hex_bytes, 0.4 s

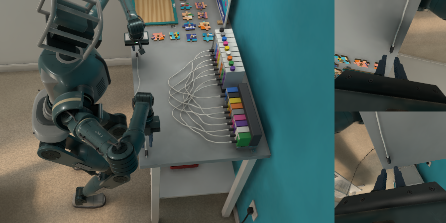R -44 1279 749, 4 94 -34, 99 0 14, 21. L -108 1281 1291, -2 94 34, -99 1 -11, 21. Base. Camera 1348, 3 81 58, 100 -3 0

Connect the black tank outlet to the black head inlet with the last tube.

8137EC8537F680A829CE08158128487EC8097E1CE0800800800
